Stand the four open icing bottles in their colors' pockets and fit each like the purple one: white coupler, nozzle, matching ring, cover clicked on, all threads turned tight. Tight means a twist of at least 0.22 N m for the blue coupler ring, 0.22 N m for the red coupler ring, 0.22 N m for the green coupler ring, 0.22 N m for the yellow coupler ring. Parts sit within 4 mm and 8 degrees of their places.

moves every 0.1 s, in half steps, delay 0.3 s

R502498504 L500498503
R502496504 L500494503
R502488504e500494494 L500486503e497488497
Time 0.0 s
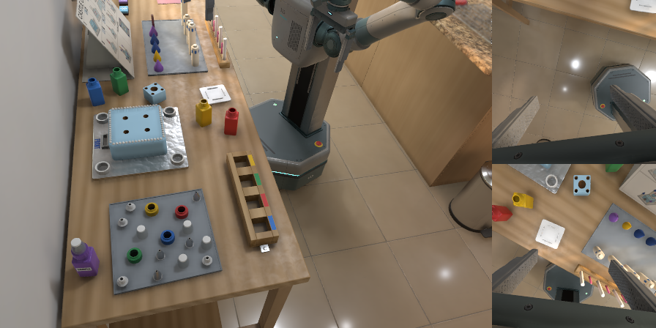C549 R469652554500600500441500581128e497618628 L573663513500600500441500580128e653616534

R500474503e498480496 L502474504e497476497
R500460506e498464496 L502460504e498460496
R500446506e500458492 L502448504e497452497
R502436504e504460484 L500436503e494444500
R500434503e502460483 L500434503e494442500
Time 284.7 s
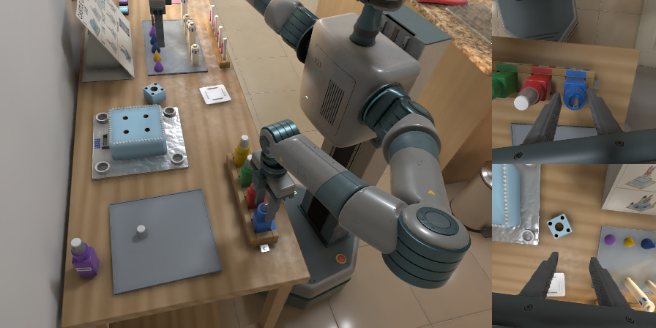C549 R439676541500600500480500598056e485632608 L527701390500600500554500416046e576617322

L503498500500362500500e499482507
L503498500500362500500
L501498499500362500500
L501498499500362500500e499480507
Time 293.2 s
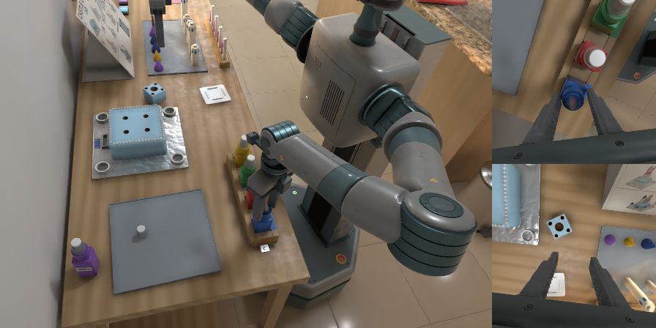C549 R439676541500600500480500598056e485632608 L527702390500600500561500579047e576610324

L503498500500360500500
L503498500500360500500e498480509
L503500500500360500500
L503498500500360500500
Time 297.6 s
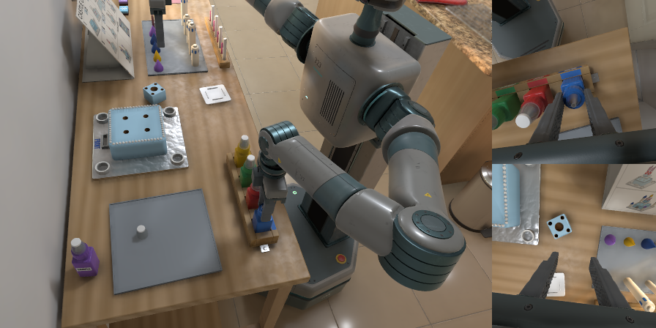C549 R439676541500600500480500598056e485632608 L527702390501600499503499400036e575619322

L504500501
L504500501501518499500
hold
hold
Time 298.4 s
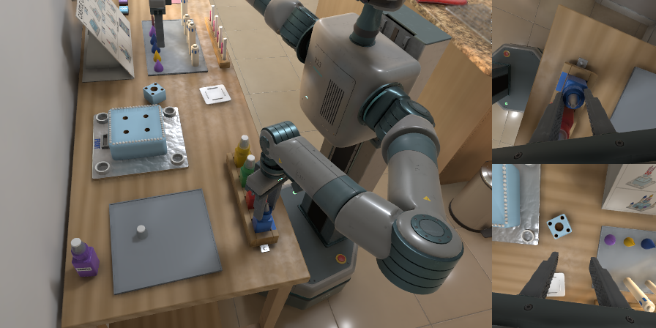C549 R439676541500600500480500598056e485632608 L527703390500600499428499431036e575621322

hold
L501500499500476500500
L503498500500434500500
L503498500500396500500
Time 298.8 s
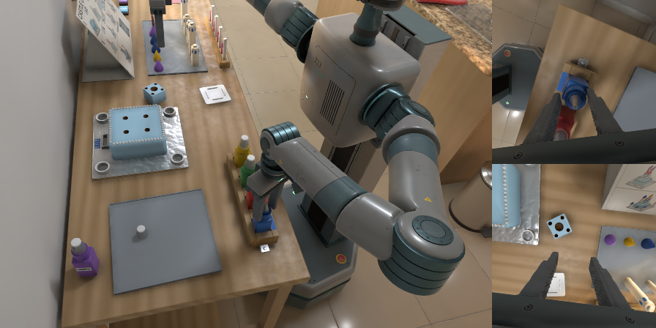C549 R439676541500600500480500598056e485632608 L527703390500600500428500431046e575621321

L503498500500374500500e499486504
L503500500500368500500
L503498500500366500500
L503498500500366500500e499488504
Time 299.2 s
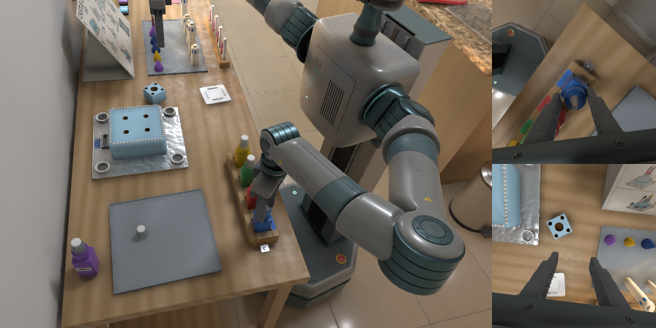C549 R439676541500600500480500598056e485632608 L527703390500600500459500409046e575621321

L503498500500366500500
L501500499500366500500e499480507
L501500499500366500500
L501498499500366500500
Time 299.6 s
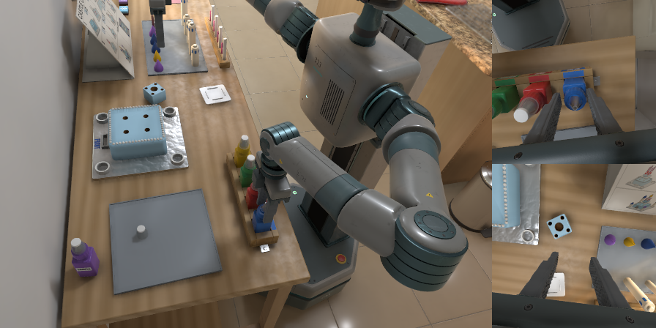C549 R439676541500600500480500598056e485632608 L527703390500600500545500411046e576618322

L503498500500366500500
L503498500500366500500e497486506
L503498500500366500500
L503498500500366500500
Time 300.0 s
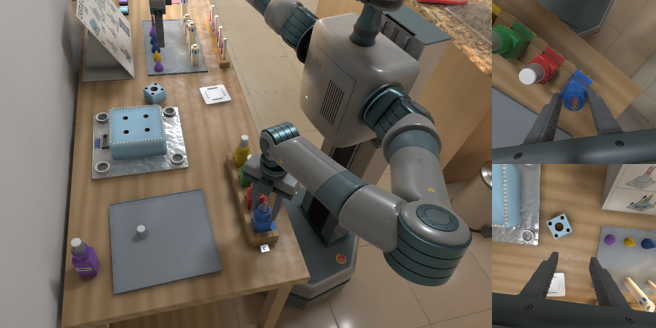C549 R439676541500600500480500598056e485632608 L527703390500600500591500459046e576616323

L503500500500366500500e496486507
L503500500500366500500
L501500499500366500500e498480509
L503498500500366500500
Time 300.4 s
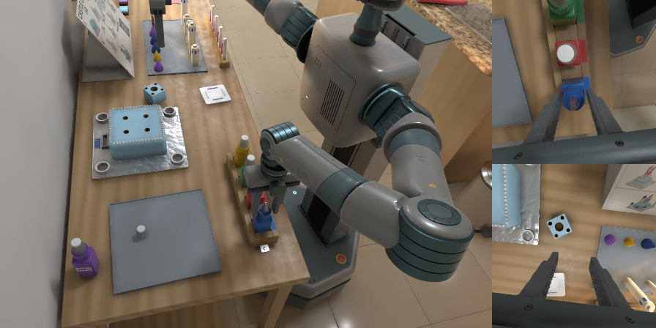C549 R439676541500600500480500598056e485632608 L527703390500600500593500536046e576614323

L503498500500366500500
L503498500500366500500e498482509
L503500500500366500500
L501498499500366500500
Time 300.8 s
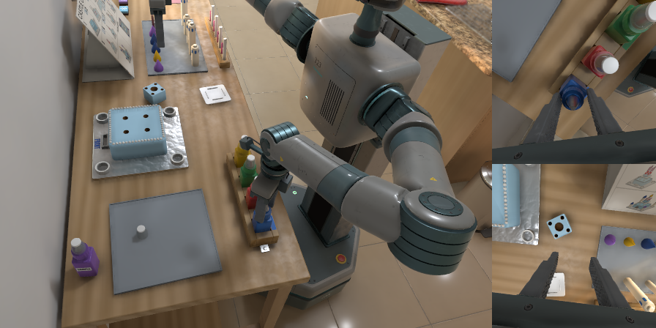C549 R439676541500600500480500598056e485632608 L527703390500600500541500591046e576611325

L501498499500366500500e499480507
L503498500500390500500
L504500498500432500500
hold
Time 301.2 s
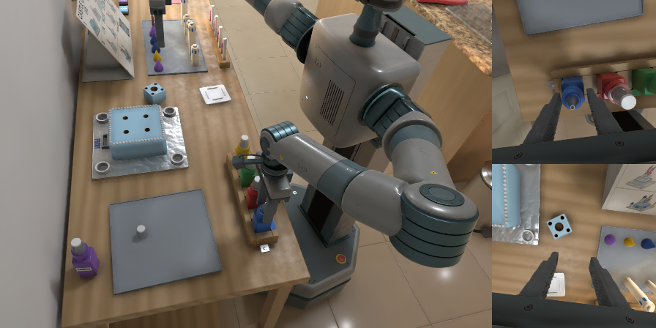C549 R439676541500600500480500598056e485632608 L527703390500600500455500589046e575607326

hold
L503498500501498501460
L503498500500500500460
L501498501500500500464
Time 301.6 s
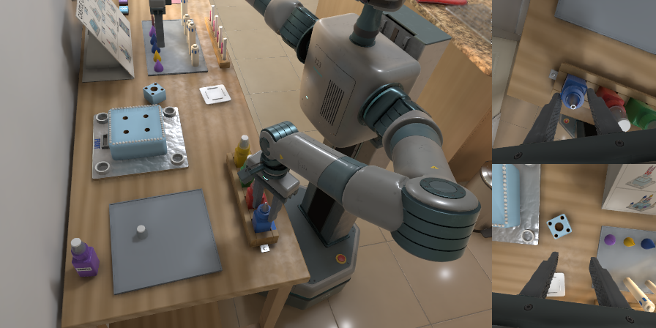C549 R439676541500600500480500598056e485632608 L527703390500600500431500572046e575605327

hold
L503498500500524500500
L503498500501568501500
L503498500501606501500e502518491
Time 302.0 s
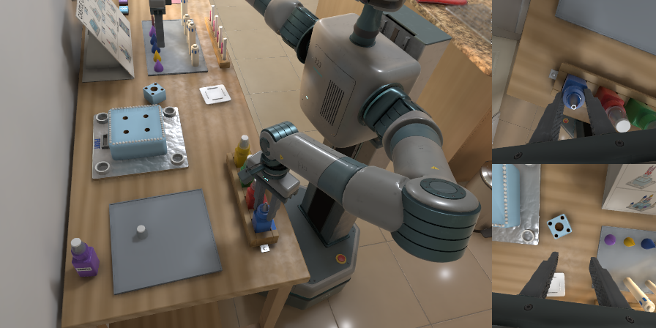C549 R439676541500600500480500598056e485632608 L527703390500600500431501572036e575605327

L501498501501630501500
L501498501501636501500
L500498503501640501500e501520493
L500498503503640500500
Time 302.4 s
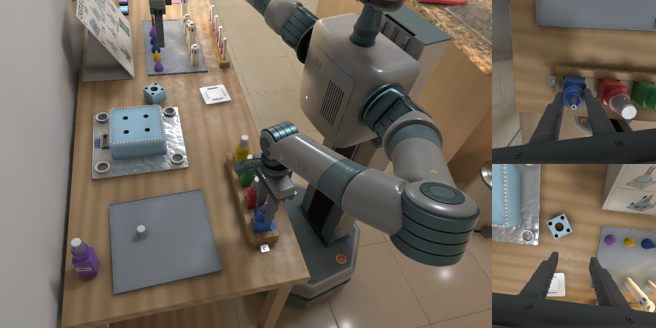C549 R439676541500600500480500598056e485632608 L527703390500600499464501593036e575607326

L500498503503640500500
L503500503503640500500e501522493
L503500503503640500500
L503500503501640499500
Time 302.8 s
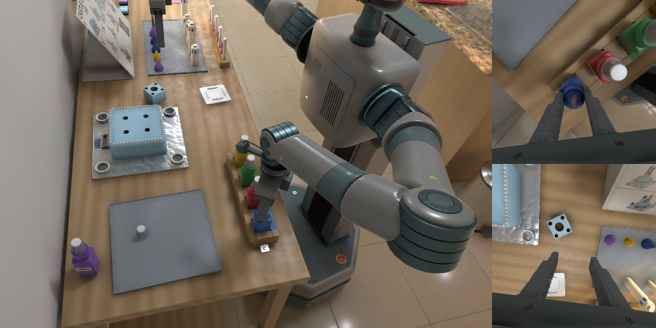C549 R439676541500600500480500598056e485632608 L527703389500600499551501586036e575611325

L503500503500638500500e498520493
L501500501501638501500
L503500500501640501500e504512496
L504500501503642500500
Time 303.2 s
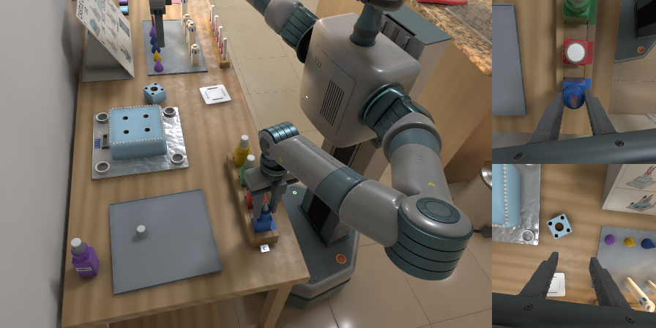C549 R439676541500600500480500598056e485632608 L527703390500600500595500532036e575613324

L503498500500640500500
L503498500500640500500
L501498499500642500500e497512497
L500500500500642500500
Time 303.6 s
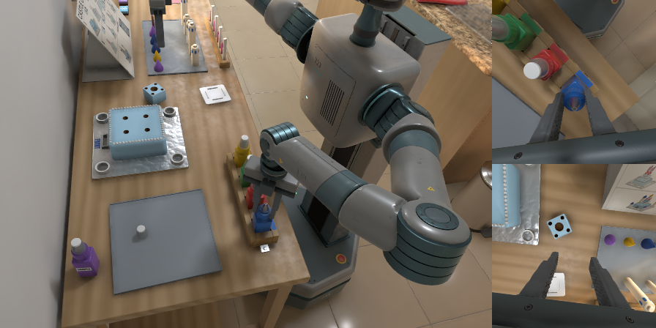C549 R439676541500600500480500598056e485632608 L527703390500600500589500454037e576615323

L499500501501640501500
L500500503501616501500
L500498503501572501500
L502498504501534501500
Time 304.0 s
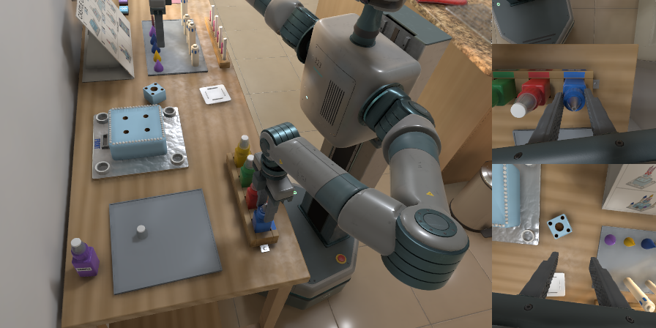C549 R439676541500600500480500598056e485632608 L527703389501600500528500404037e576618322

L502498504
hold
hold
L502498504500502500511
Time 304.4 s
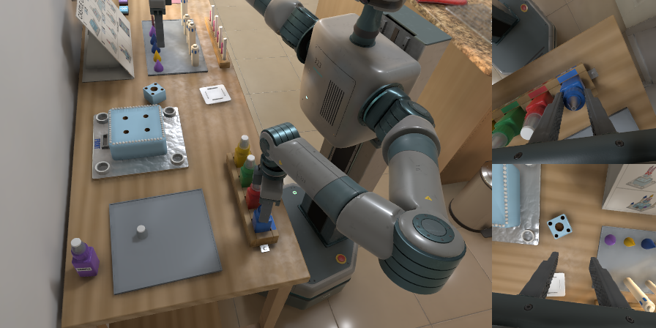C549 R439676541500600500480500598056e485632608 L527703389500600500488500401037e575620322

L502496504
hold
hold
hold
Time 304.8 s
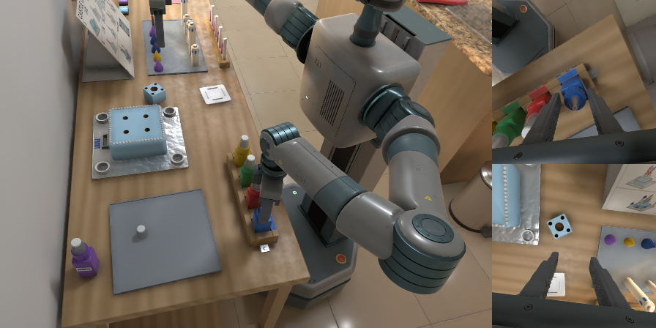C549 R439676541500600500480500598056e485632608 L527703390500600500487500401048e575620322

L501494499
L501472499e507482501
L499444499e512466505
L483422498501494501500e508454512
L460416496500490500500e492454517
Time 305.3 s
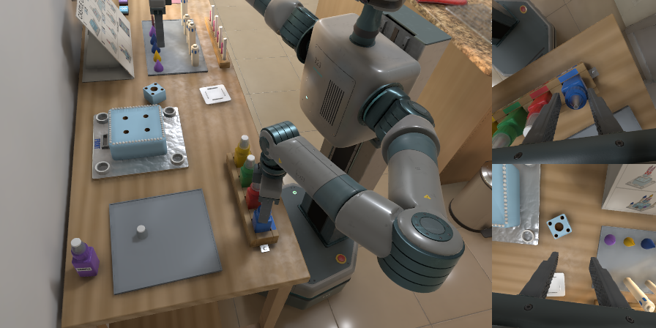C549 R439676541500600500480500598056e485632608 L527703390500600500486500401048e575620322

L423438492500484500500e464466524
L392466490500480500500e436482531
L371488487500478500500e418496536
L365498484500478500500e414504537
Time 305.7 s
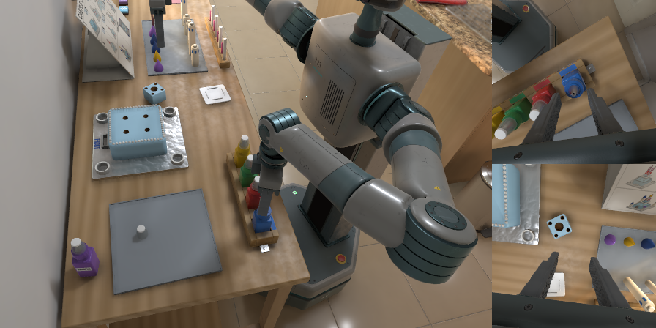C549 R439676541500600500480500598056e485632608 L524692390500600500489500401048e576613323

L365500484500480500500e414506540
L366500486500478503500e414506546
L365502487500478503500e413508550
L364504486500478503497e413512553
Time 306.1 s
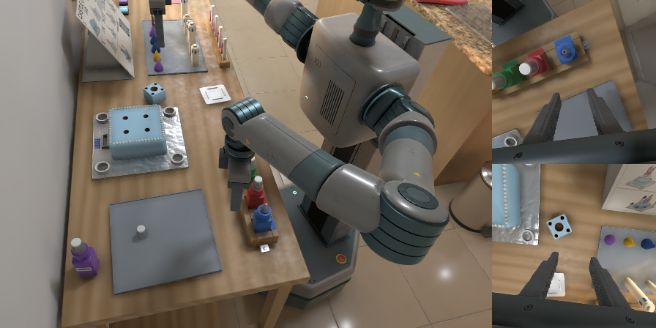C549 R438676541500600500480500598056e485632608 L501688387501600500502500400048e561611331

L364510486499478501497
L365518484497478503500
L369534485497478503500
L378550485499478504500e412544566
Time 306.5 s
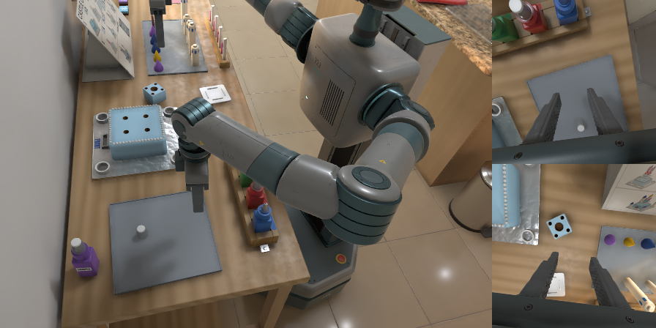C549 R439676541500600500480500598056e485632608 L481688386501600501513501401044e550612337

L395574487500480503500
L417592489499480504500
L449594494497482503500
L474580495497486503500
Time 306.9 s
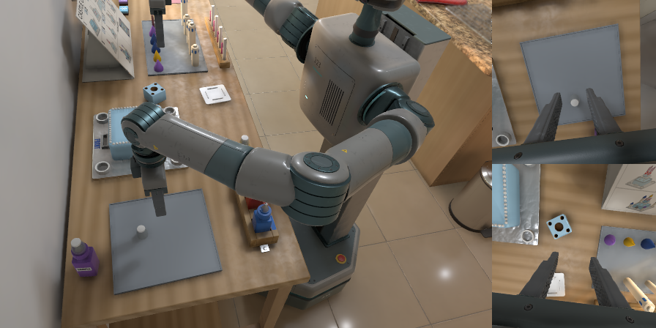C549 R439676541500600500480500598056e485632608 L458692383501600501526500403045e535617347

L493552496
L500524497500496503500
L503508500
hold
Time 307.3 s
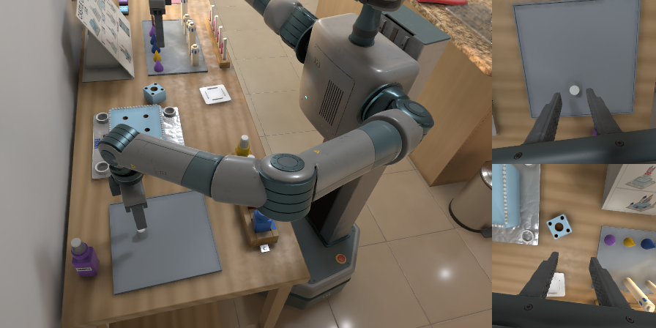C549 R438676541500600500480500598056e485632608 L447707382501600500536500407045e526627354

hold
hold
L501520499500500500497e489510509
L501544499e490522507
